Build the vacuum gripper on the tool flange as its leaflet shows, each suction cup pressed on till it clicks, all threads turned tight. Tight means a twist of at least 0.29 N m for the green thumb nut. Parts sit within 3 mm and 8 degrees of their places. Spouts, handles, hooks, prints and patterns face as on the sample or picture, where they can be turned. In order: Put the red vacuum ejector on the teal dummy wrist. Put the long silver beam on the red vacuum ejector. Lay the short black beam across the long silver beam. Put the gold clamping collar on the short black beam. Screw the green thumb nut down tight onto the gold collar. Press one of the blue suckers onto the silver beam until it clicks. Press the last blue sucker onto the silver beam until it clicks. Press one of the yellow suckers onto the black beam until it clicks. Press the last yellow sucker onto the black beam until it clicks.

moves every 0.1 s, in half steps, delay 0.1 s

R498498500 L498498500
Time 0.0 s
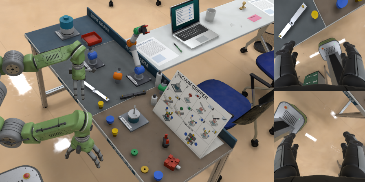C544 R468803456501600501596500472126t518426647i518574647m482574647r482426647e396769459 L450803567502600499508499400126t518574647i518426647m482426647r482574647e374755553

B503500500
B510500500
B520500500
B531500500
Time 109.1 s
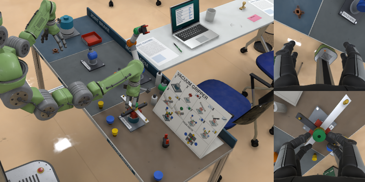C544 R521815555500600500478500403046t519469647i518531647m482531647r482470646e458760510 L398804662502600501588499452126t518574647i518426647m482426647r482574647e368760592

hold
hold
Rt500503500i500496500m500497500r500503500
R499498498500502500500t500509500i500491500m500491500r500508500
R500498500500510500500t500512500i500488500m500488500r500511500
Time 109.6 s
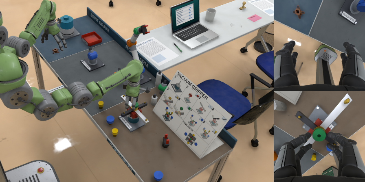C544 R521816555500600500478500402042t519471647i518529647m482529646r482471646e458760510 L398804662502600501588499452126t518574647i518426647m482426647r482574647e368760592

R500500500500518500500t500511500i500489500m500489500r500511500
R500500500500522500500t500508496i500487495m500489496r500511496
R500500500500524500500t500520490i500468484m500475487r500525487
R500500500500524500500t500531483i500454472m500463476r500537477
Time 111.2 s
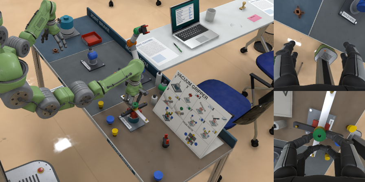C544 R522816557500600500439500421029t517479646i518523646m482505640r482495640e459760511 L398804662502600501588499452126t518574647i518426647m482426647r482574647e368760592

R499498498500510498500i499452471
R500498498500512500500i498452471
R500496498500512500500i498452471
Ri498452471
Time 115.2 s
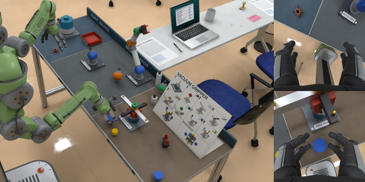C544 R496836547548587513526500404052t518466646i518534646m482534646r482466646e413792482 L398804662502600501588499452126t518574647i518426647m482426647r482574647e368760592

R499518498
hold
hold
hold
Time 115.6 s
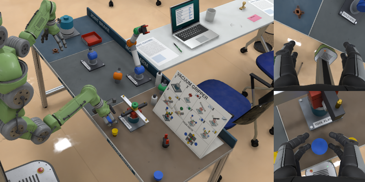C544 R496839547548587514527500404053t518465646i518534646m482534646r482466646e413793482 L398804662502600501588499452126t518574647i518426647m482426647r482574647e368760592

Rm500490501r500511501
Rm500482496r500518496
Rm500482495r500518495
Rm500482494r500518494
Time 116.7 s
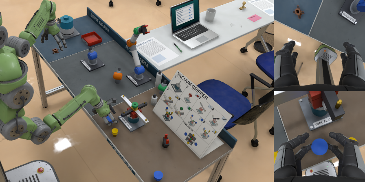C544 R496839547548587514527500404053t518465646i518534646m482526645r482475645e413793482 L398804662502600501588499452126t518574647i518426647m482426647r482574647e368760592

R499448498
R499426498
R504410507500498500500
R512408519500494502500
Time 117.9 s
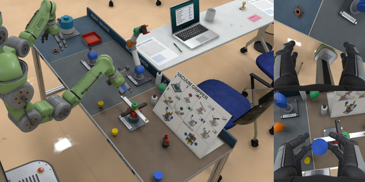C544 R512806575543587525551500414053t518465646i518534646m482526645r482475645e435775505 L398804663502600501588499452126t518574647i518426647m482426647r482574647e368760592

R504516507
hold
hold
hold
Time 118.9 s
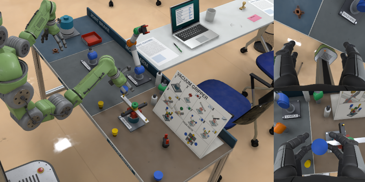C544 R512809576542586527553501415053t518465646i518534646m482526645r482475645e435776505 L398804662502600501588499452126t518574647i518426647m482426647r482574647e368760592

R499512498
R499510498
R499506498
hold
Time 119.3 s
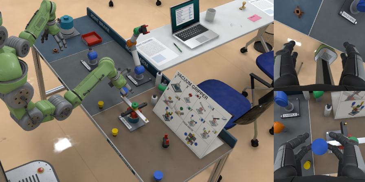C544 R512812577542587527553500415053t518465646i518534646m482526645r482475645e435777505 L398804662502600501588499452126t518574647i518426647m482426647r482574647e368760592

hold
hold
hold
R499502498m500491498r500509498
R499504498m500499500r500501500
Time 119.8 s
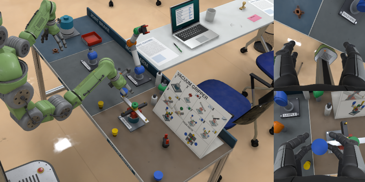C544 R512812577542586527553500415053t518465646i518534646m482526645r482475645e434778505 L398804662502600501588499452126t518574647i518426647m482426647r482574647e368760592

R499504498t500499500i500501500m500501500r500499500
R499502496t500498500i500502500m500501500r500498500
Rt500497500i500503500m500502500r500498500
Rt500496500i500504500m500502500r500498500
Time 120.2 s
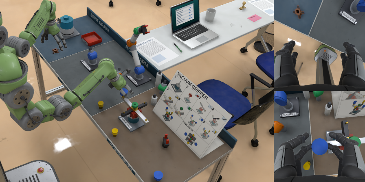C544 R512813577542587527553501415054t518465646i518535646m482528646r482473646e434778505 L398804662502600501588499452126t518574647i518426647m482426647r482574647e368760592

Rt500499500i500502500r500498500
Rm500506500r500494500
R499496498m500507500r500493500
R499490498m500506501r500493501
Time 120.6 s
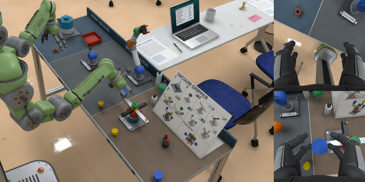C544 R512813577542586527553501415060t518462646i518538646m482532646r482469646e434778505 L398804662502600501588499452126t518574647i518426647m482426647r482574647e368760592

R500478498
R500468498m500502501
R499468498
R497476495
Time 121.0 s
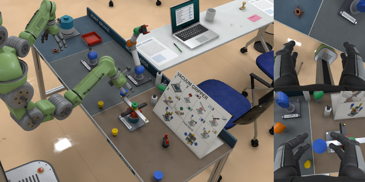C544 R512808577542586527553501415059t518462646i518538646m482537647r482463647e435777505 L398804662502600501588499452126t518574647i518426647m482426647r482574647e368760592

R499484496
R499490496
hold
hold
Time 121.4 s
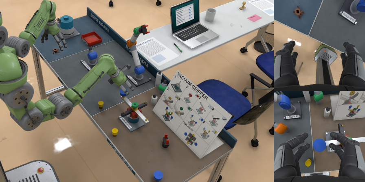C544 R512806576542586527553501415059t518462646i518538646m482537647r482463647e435775506 L398804662502600501588499452126t518574647i518426647m482426647r482574647e368760592

hold
Rt500505500i500495500m500494500r500506500
R499500498t500511500i500489500m500489500r500511500
Rt500512500i500488500m500488500r500512500
R500502498t500511500i500488500m500488500r500512500
R500502498t500511500i500488500m500488500r500512500
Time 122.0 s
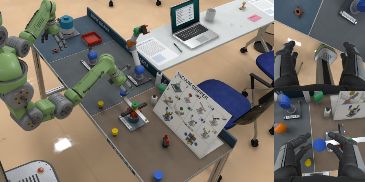C544 R512806576542586527553501415042t518472646i518529646m482529647r482472647e435775506 L398804662502600501588499452126t518574647i518426647m482426647r482574647e368760592

R499502498t500511500i500488500m500488500r500512500
Rt500503500i500498500m500498499r500502499
R499502498t500509497i500486495m500486495r500514495
R499508498t500502500i500498500m500497500r500503500
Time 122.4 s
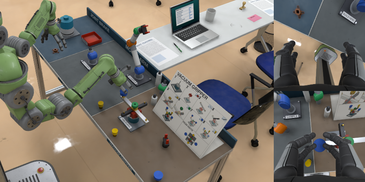C544 R512807577542587527553501415018t518483646i518517647m482517647r482484647e435776506 L398804662502600501588499452126t518574647i518426647m482426647r482574647e368760592

R499516496t500503501i500497501m500497501r500503501
R499522496t500500501i500499500m500499500r500501500
R497532495498500501500t500515493i500479490m500481491r500519491
R497540495t500525486i500464478m500467480r500533480
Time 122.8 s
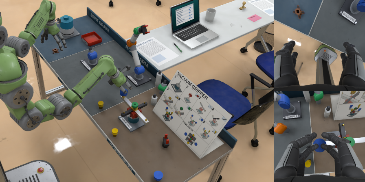C544 R512807577543586527553501415011t518486646i518513646m482511645r482490645e435776505 L398803662502600501588499452126t518574647i518426647m482426647r482574647e368760592

R500544494i500470482m500470482r500530482
R498542491t500514493i500481489m500479489r500522489
R498540491t500507497i500491496m500488496r500512496
R498530491t500500499i500500501m500498501r500503501
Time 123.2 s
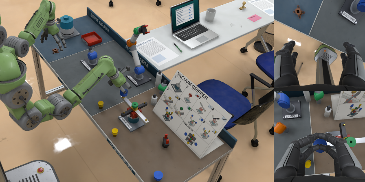C544 R512809577543586527553500415000t518493643i518503642m482505641r482495641e435776506 L397804662502600501588499452126t518574647i518426647m482426647r482574647e368760592

R500518494t500494502i500508504m500506504r500495504
R500502494i500508503r500494504
R499486496i500506502m500506503r500494503
R500474498t500505498i500494497m500496499r500504499
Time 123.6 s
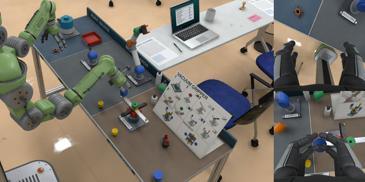C544 R512808577542587526553500415004t518488645i518509645m482507643r482494643e435776506 L398804662502600501588499452126t518574647i518426647m482426647r482574647e368760592

R500468498t500513493i500482490m500484491r500516491
R497480497t500518491i500476486m500476486r500524486
Rt500494503i500509504m500509504r500491504
Rt500494503i500507504m500507503r500493503
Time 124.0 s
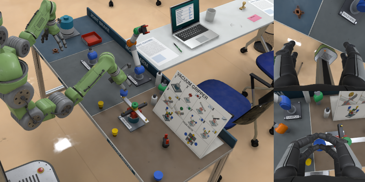C544 R512804577542587526553500415000t518493643i518504642m482506642r482495642e436774506 L398804662502600501588499452126t518574647i518426647m482426647r482574647e368760592

Ri500506503m500506502r500494502
Rt500501499i500497499m500497499r500503499
Rt500509496i500486494m500486494r500514494
R501498496t500516492i500477487m500477488r500523488
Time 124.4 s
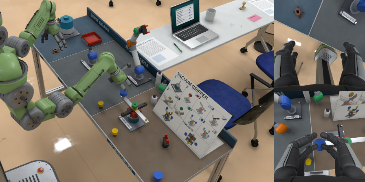C544 R512804577542587526553500415006t518488645i518509645m482511645r482489645e436774506 L398804662502600501588499452126t518574647i518426647m482426647r482574647e368760592

Rt500515493i500479488m500479488r500521488
R500498498t500494503i500510504m500508504r500491504
Ri500511504m500509504
Ri500511504m500509504r500491504
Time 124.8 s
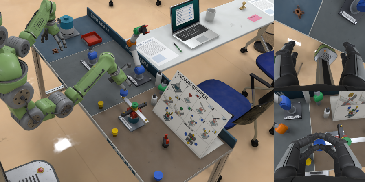C544 R512804577542587526553500415000t518492644i518504643m482506643r482494643e436774507 L398804662502600501588499452126t518574647i518426647m482426647r482574647e368760592

Ri500506502
R500496490t500493500i500508501m500508500r500492500
R506490475500504498500t500488500i500512500m500512500r500488500
R517492451502510499500t500484500i500516500m500516500r500484500
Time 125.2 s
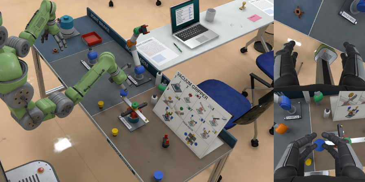C544 R512803576542587526553500415014t518485646i518515647m482515647r482485647e436774506 L398804663502600501588499452126t518574647i518426647m482426647r482574647e368760592

R527502424502516499500t500484500i500517500m500517500r500483500
R534510407500518498500
R537510400500520498500
R538512398500522498500m500502500r500498500
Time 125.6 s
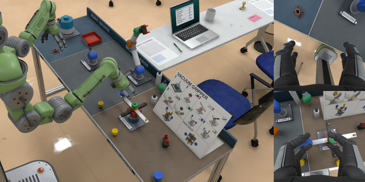C544 R518804562546586523544500410050t518467646i518532647m482533647r482467647e435777500 L398804662502600501588499452126t518574647i518426647m482426647r482574647e368760592

R538512398500522498500i500501500
R537512400500520498500
R537512400499520498500
R537512400499522498500
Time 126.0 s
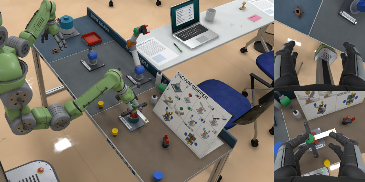C544 R527806541550585516530501405054t518465646i518535647m482535647r482465647e434780491 L398804662502600501588499452126t518574647i518426647m482426647r482574647e368760592

R537512400499522498500
R535512400499520498500
R535514400500520498500
R537514400500522498500
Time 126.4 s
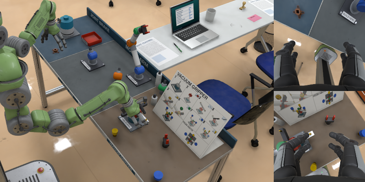C544 R535809519553585508515500401054t518465646i518535647m482535647r482465647e435782485 L398804662502600501588499452126t518574647i518426647m482426647r482574647e368760592

R537512400499522498500
R537510402499520498500
R537512400499520498500
R537512400499522496500
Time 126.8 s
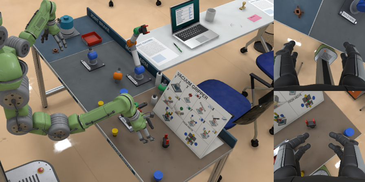C544 R544812498554584500500500400054t518465646i518535647m482535647r482465647e438783480 L398804662502600501588499452126t518574647i518426647m482426647r482574647e368760592

R537510402499522496500
R535512402499520498500
R535512402499520498500
R533526409499520498500
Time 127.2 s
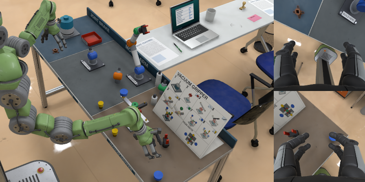C544 R553815474555583490482500402054t518465646i518535647m482535647r482465647e445781474 L398804662502600501588499452126t518574647i518426647m482426647r482574647e368760592

R527548424499516498500
R517562451499510498500
R507556479
R499538496
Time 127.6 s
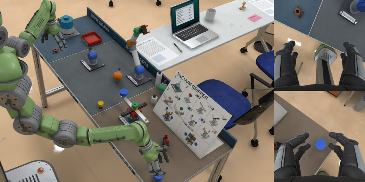C544 R558824460554582485473500404054t518465646i518535647m482535647r482465647e447782471 L398803662502600501588499452126t518574647i518426647m482426647r482574647e368760592

R498516501
hold
R498498501
hold
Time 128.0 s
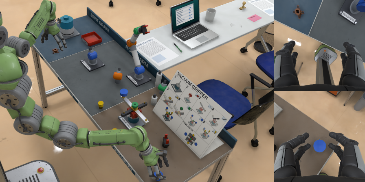C544 R559829460555582484473500404054t518465646i518535647m482535647r482465647e447783471 L398804662502600501588499452126t518574647i518426647m482426647r482574647e368760592

hold
hold
R498498501
hold
hold
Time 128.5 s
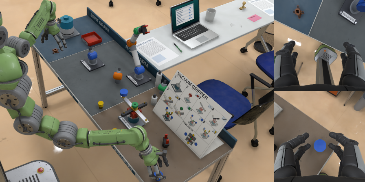C544 R558829460555582484473500404054t518465646i518535647m482535647r482465647e447783471 L398803662502600501588499452126t518574647i518426647m482426647r482574647e368760592

hold
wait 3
R499512498500502500500
R497528495
R497538495
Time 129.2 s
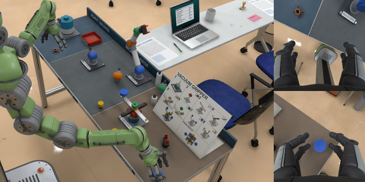C544 R558832460555582484472500404054t518465646i518535647m482535647r482465647e447784471 L398804662502600501588499452126t518574647i518426647m482426647r482574647e368760592

R499538498
R498528500502500499500
R498516500
hold
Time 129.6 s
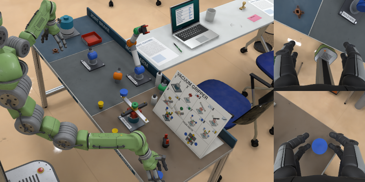C544 R559838460555582484472501404054t518465646i518535647m482535647r482465647e447785471 L398803662502600501588499452126t518574647i518426647m482426647r482574647e368760592

R498500500
hold
R498500500
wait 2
Rm500488501r500512501
Rm500482496r500518496
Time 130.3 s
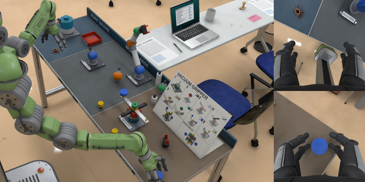C544 R558839460555582484472501404054t518465646i518535647m482535647r482465647e447785471 L398804662502600501588499452126t518574647i518426647m482426647r482574647e368760592

Rm500481496r500519496
Rm500482494r500518494
Rm500482494r500518494
hold
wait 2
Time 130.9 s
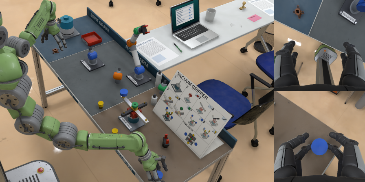C544 R558839460555582484472501404054t518465646i518535647m482526646r482475646e447785471 L398803662502600501588499452126t518574647i518426647m482426647r482574647e368760592

hold
R498484500
R497470503
R494454523
R490444549
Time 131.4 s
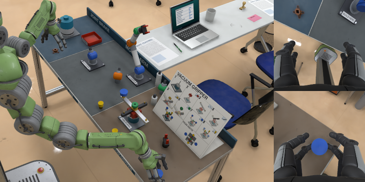C544 R558835460555582484472501404054t518465646i518535647m482526646r482475646e446785471 L398803662502600501588499452126t518574647i518426647m482426647r482574647e368760592

R483448574500498500500
R481456590
R480462598500496500500
R480460598
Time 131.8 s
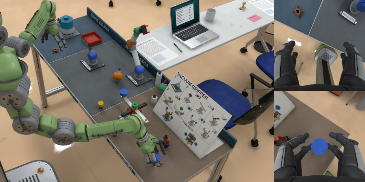C544 R555825477556582485473501404054t518465646i518535647m482526646r482475646e444784476 L398804662502600501588499452126t518574647i518426647m482426647r482574647e368760592

R480462598500496502500
R480462596
R480460596500498500500
R480460598500496500500
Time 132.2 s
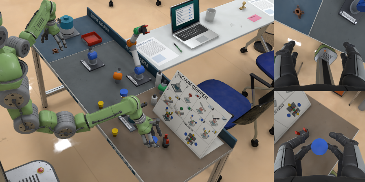C544 R551817498555582486475500403054t518465646i518535647m482526646r482475646e444782483 L398804662502600501588499452126t518574647i518426647m482426647r482574647e368760592

R480460598
R480462596502498500500
R480462596502496500500
R481468590
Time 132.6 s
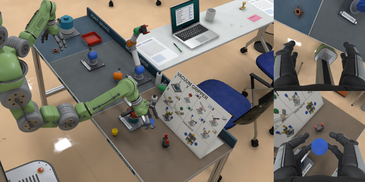C544 R546809520556582487477500403054t518465646i518535647m482526646r482475646e445778492 L398804662502600501588499452126t518574647i518426647m482426647r482574647e368760592

R486488565
R491508535
R495512513
hold
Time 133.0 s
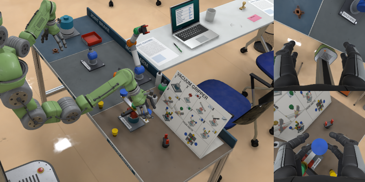C544 R544808532556582487478500402054t518465646i518535647m482526646r482475646e446775499 L398804663502600501588499452126t518574647i518426647m482426647r482574647e368760592

hold
hold
R499500498
hold
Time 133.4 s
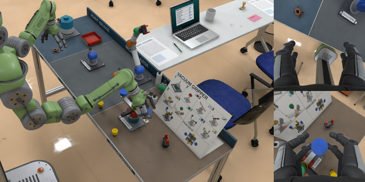C544 R544808532556582488478500402054t518465646i518535647m482526646r482475646e446775499 L398804662502600501588499452126t518574647i518426647m482426647r482574647e368760592

hold
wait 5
R499498496
hold
hold
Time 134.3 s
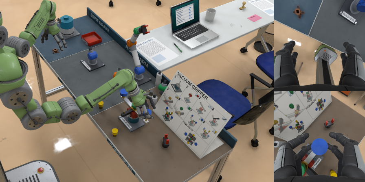C544 R544808532556582488478500402054t518465646i518535647m482526646r482475646e446775499 L398804662502600501588499452126t518574647i518426647m482426647r482574647e368760592

hold
R499506498
R497514495
R497516495
R499514498502500499500
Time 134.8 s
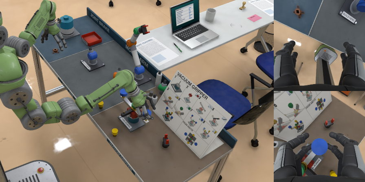C544 R544809532556582488479500402054t518465646i518535647m482526646r482475646e445776499 L398804662502600501588499452126t518574647i518426647m482426647r482574647e368760592

R499508498
R499504498
R499502498
hold
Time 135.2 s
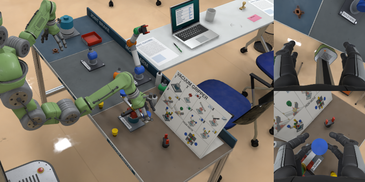C544 R544812532556582489478501402054t518465646i518535647m482526646r482475646e445777498 L398804662502600501588499452126t518574647i518426647m482426647r482574647e368760592

hold
hold
R499500498m500491498r500509498
R499502498m500499500r500501500
R499504498t500499500i500501500m500501500r500499500
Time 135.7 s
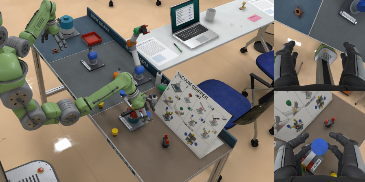C544 R544812532556582489479501402054t518465646i518535647m482526646r482474646e445777498 L398804662502600501588499452126t518574647i518426647m482426647r482574647e368760592

Rt500498500i500502500m500501500r500499500
R500500498t500497500i500503500m500502500r500498500
Rt500496500i500504500m500502500r500498500
R499500498t500498500i500502500m500503500r500497500
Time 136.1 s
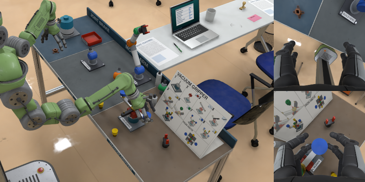C544 R544813532556582489479501402059t518462646i518537647m482529646r482472646e445777498 L398804662502600501588499452126t518574647i518426647m482426647r482574647e368760592

Rt500501500i500501500m500505500r500495500
R499496498i500499500m500507500r500492500
R499490498m500506500
R499476498m500505500
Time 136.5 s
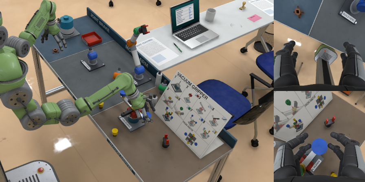C544 R544812532556582489479501402060t518463646i518538647m482534646r482466646e445777498 L398804662502600501588499452126t518574647i518426647m482426647r482574647e368760592

R499468498
R499468498
R497476497
R496484499
